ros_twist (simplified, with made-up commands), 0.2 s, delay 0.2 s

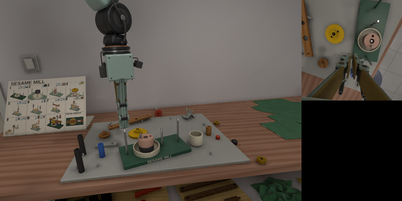R 431 -486 124, 1 2 -100, -97 -23 -1, 5. Base. Camera -128 -547 372, 95 -7 -30, -10 -99 -6

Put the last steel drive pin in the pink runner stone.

twist: {linear: {x: -0.068, y: -0.154, z: 0.024}, angular: {x: 0.00, y: 0.00, z: 0.00}}
gripper: {position: 0.000}
cmd_vel: {linear: {x: 0.000, y: 0.000}, angular: {z: 0.00}}
